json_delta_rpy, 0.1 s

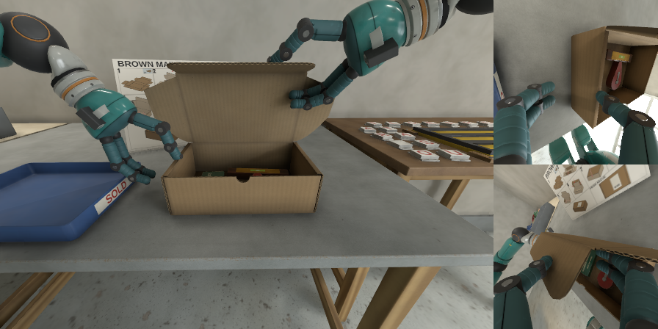R 529 -72 210, 33 83 -46, 44 -56 -70, 65, tips 0 -44 145, 12 37 147, -12 39 147. L 509 166 66, 3 -57 -82, -1 -82 57, 61, tips 0 39 145, 12 -39 147, -12 -39 147. Base. Head 0 26. Camera 194 -1 220, 90 0 -44, 0 -100 0

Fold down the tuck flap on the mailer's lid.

{"right": {"position": {"x": 4.7, "y": 0.1, "z": -5.2}, "rotation": {"roll": 0.2, "pitch": 1.3, "yaw": -0.9}, "grip": 0.41}, "left": {"grip": 0.37}}
